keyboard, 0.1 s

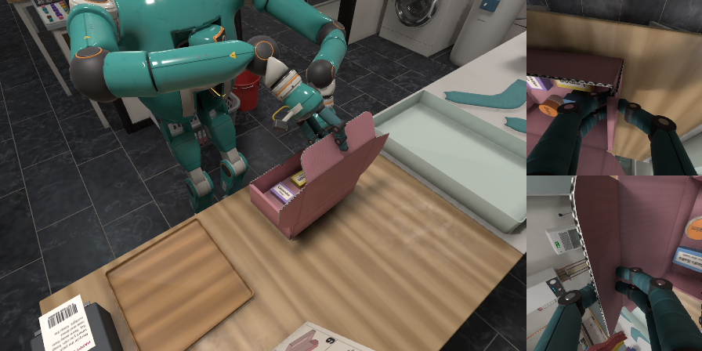R 148 423 451, 67 62 -41, -39 76 51, 0, tips 0 -7 146, 12 9 146, -12 7 146. L 170 625 619, 13 92 -38, 77 15 62, 3, tips 0 11 145, 12 -9 146, -12 -10 146. Base. Camera 1480, -1 75 66, 100 2 0

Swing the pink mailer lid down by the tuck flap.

R> a2 f2 w3 k4 l4 L> x3
